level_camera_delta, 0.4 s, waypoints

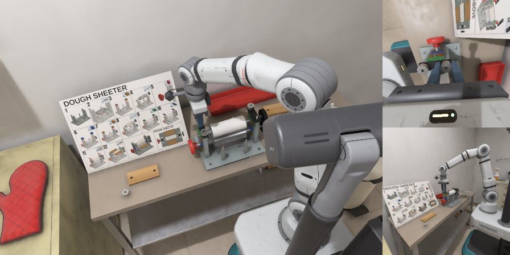R -52 773 703, 0 100 0, -24 0 97, 24. Base. Camera 1697, -8 75 65, 99 10 0

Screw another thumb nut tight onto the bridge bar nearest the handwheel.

R499500499500597501476
